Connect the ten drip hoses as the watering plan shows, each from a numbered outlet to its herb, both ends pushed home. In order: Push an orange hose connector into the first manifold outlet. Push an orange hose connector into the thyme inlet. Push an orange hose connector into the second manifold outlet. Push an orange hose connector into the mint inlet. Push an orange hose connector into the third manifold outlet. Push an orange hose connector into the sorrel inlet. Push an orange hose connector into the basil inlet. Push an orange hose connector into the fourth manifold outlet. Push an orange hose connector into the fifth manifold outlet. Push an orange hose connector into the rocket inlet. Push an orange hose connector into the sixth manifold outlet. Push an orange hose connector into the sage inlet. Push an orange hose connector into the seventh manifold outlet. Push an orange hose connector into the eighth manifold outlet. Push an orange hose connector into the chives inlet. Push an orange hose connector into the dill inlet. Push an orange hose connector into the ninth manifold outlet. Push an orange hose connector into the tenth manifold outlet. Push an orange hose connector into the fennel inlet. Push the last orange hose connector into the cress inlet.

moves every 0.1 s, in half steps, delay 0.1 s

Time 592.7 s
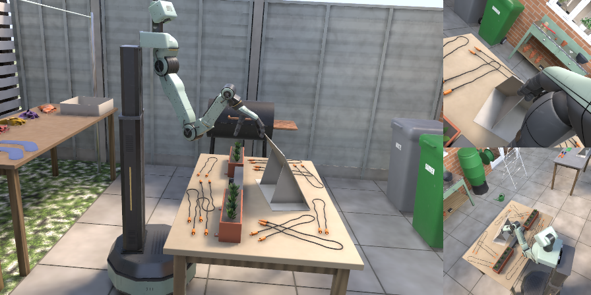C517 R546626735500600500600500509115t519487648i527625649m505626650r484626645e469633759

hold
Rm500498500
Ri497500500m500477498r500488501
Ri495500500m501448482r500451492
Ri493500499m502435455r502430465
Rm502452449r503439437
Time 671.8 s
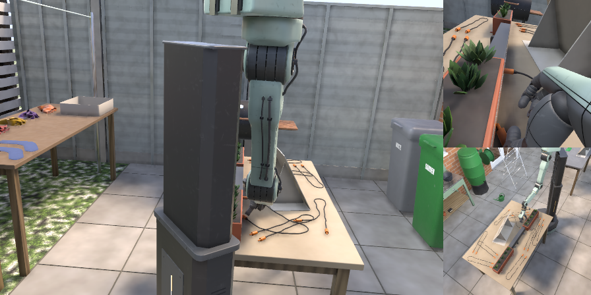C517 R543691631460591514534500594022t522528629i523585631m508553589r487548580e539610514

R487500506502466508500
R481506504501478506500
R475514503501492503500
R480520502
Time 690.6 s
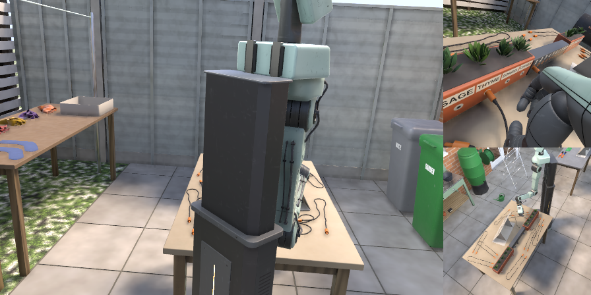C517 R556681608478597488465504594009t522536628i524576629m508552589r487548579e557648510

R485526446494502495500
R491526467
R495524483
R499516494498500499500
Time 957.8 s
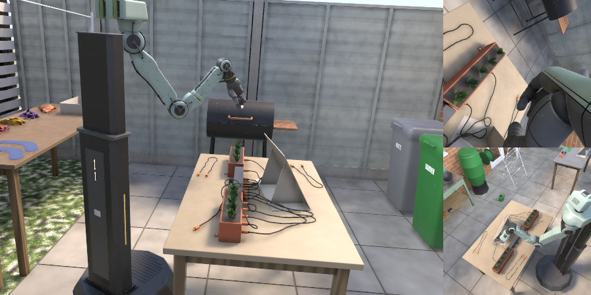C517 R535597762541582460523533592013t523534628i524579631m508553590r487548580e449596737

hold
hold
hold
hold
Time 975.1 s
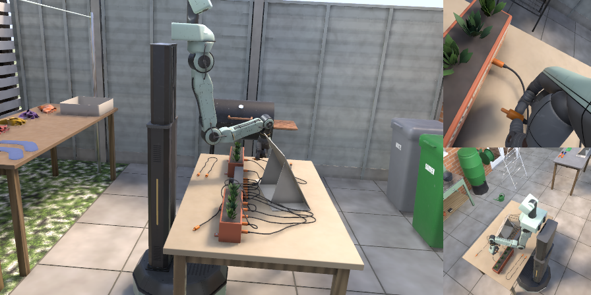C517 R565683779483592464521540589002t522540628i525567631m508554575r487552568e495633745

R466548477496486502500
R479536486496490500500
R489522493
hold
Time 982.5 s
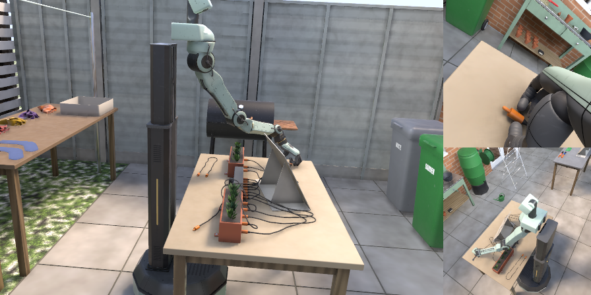C517 R628699815500600500596500473011t522535629i523578630m508552589r487549580e530613774

hold
Rt500504500i500496501
hold
Ri501495500
R498502500t501502500i501495500
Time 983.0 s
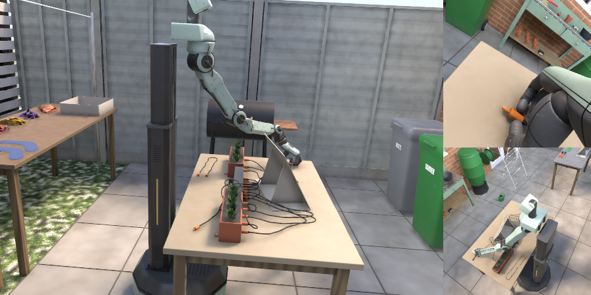C517 R628699815500600500596500473007t522538629i524575631m508552589r487549580e530613773

Ri501495500
Rt500502500i500495500
Rt500499500i499500500
Rt500501498i500498499r500500499
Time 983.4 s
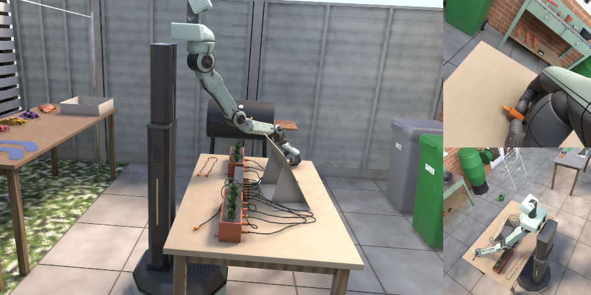C517 R628699815500600500596500473003t522539629i524570631m508552589r487549580e529614773

R500502500t501504497i501496498m500500497r500500497
Rt501507496i501493496m500500496r500500496
R500498500
R500492500t501508497i501492497m500500496r500500497
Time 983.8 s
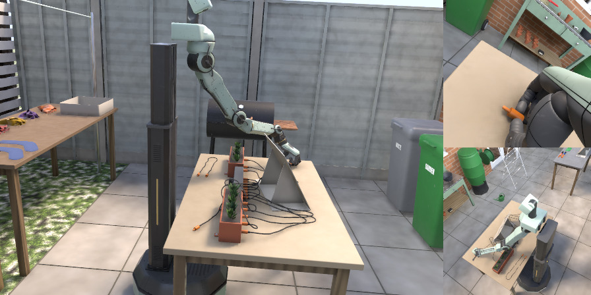C517 R628699815500600500596500473002t522540627i525569629m508552586r487549576e530613773

R500484500m500500496r500500497
R500478500m500500496r500500497
R500474500t501508497m500500496r500501497
R502468500m500500496r500501497
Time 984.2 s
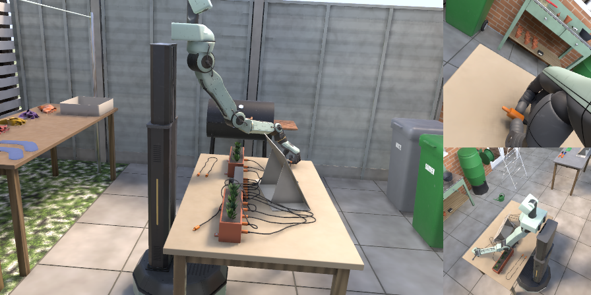C517 R628696815500600500596500473001t522540628i525568630m508552581r487549573e528615773

R500470500
R500476500m500501497r500501497
R500484500
hold
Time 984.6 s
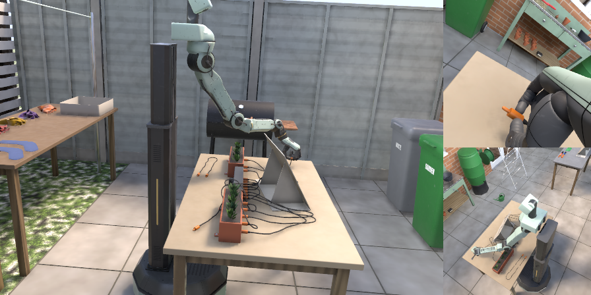C517 R628690815500600500596500473001t522540628i525568630m508553577r487550569e527616772

R500500500m500501499r500501498
hold
hold
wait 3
R488490497500496500500
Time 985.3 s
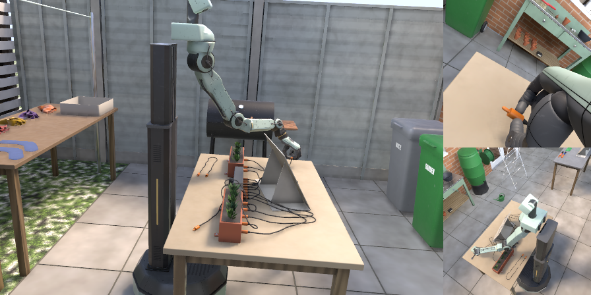C517 R628689815500600500596500473002t522540628i525568630m508554576r487551567e527616772

R471482494500492502500
R451482486500488504500
R434482479498484504500
R419484471498480504500
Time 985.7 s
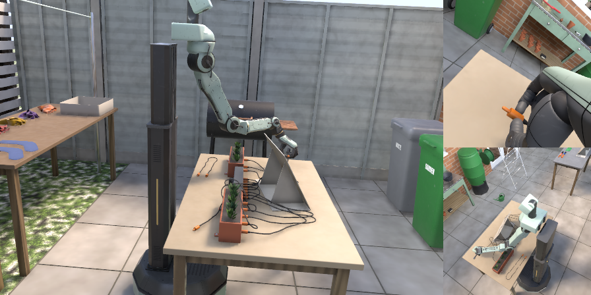C517 R620686813499600500598501480002t522540628i525568630m508554576r487551567e520621768

R413488465498478504500
R408490456499474506500
R405492448499470508500
R406494438499466508500
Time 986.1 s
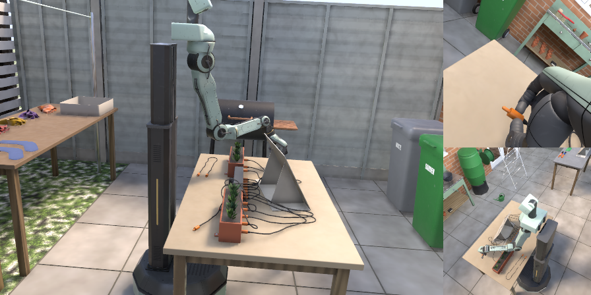C517 R600682804496600499600504499002t522540628i525568630m508554576r487551567e503630756

R410496431499464508500
R413498425497460508500
R421498420497458508500
R429500418497456508500
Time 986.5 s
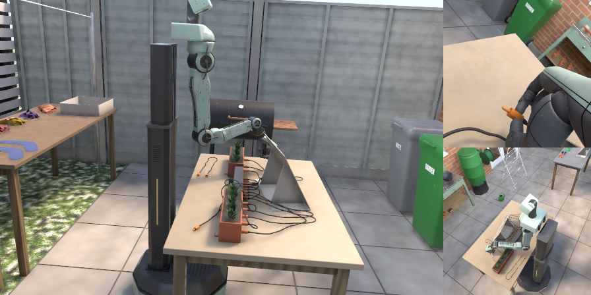C517 R580681789492600495596509527002t522540628i525568630m508554576r487551567e483635742

R437502417497456508500
R443502417497456508500
R451502416495456506500
R459504415495456506500
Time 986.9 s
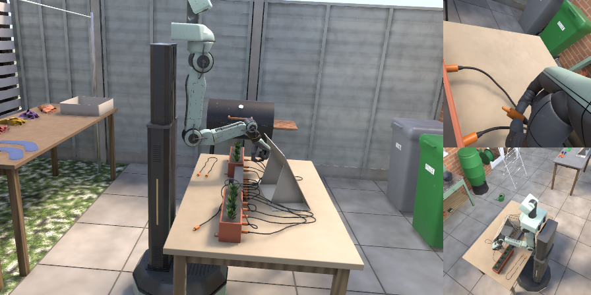C517 R566681771491599490581513557002t522540628i525568630m508554576r487551567e468634737

R463506415495454508500
R466508413495454508500
R470512412493452509500
R477518414491450509500
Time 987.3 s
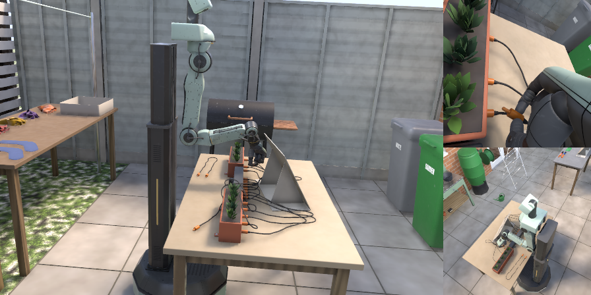C517 R558682751492598484556518581002t522540628i525568630m508554576r487551567e465634739

R481522419491450507500
R486530435493452507500
R490538453493458507500
R496536474492470505500
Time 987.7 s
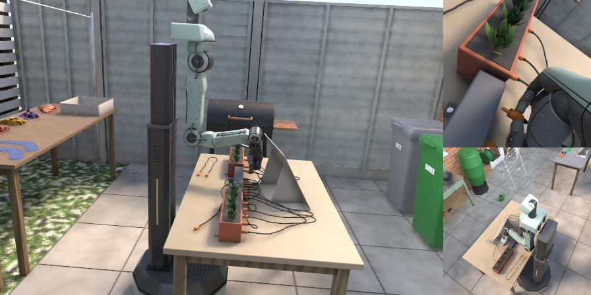C517 R554688736495597476522524595002t522540628i525568630m508554576r487551567e472635740

R499528490494480502500
R500516498
hold
hold
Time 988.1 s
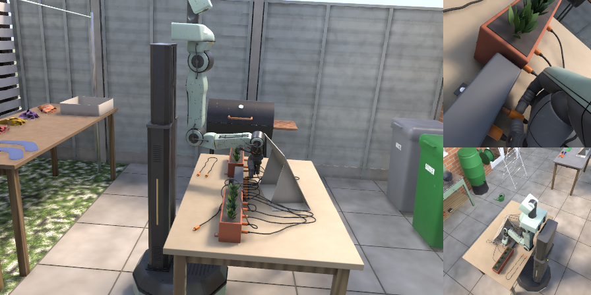C517 R554693733497596473510527596002t522540628i525568630m508554576r487551567e475635740

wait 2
R494496501500500502500
R490494499501502506500
R488496499t502507498i501492496
R490498501
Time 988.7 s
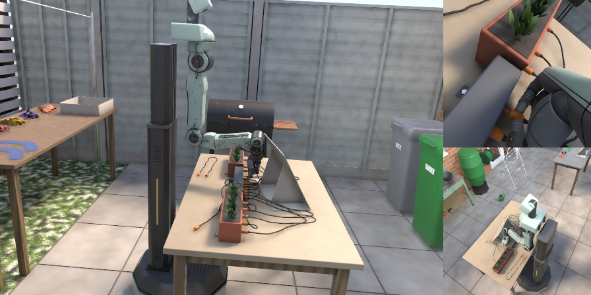C517 R553692733495596473510527596002t522540628i525568630m508554576r487551567e475635740

R490500501
R490500501
R490504501
R490504499
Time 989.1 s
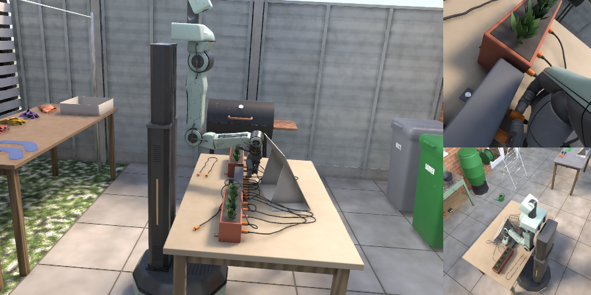C517 R551692733495596473510527596002t521540628i525568630m508554576r487551567e473635740

hold
hold
R496502500
hold
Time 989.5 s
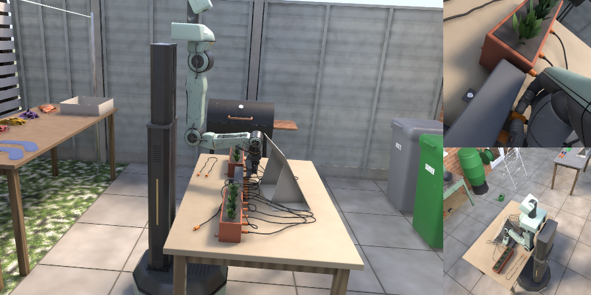C517 R550692733494596473510527596002t521540628i525568630m508554576r487551567e473635740

hold
hold
Rt504508498
hold
